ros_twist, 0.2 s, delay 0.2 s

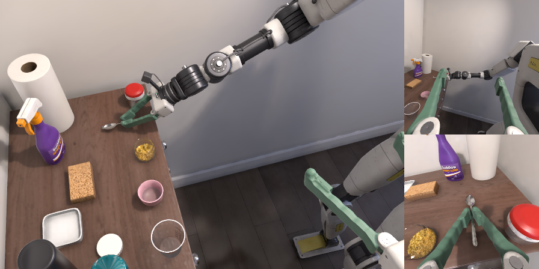R 737 -404 24, 85 -6 -53, -7 -100 1, 4. L 428 142 483, 5 -100 -7, -99 -6 15, 124. Camera 706 338 905, -16 -57 -80, -96 28 0

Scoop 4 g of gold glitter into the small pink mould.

right_twist: {linear: {x: -0.030, y: 0.073, z: 0.174}, angular: {x: 0.05, y: 0.32, z: -0.50}}
right_gripper: {position: 0.000}
left_twist: {linear: {x: 0.000, y: 0.000, z: 0.000}, angular: {x: 0.00, y: 0.00, z: 0.00}}
left_gripper: {position: 0.124}
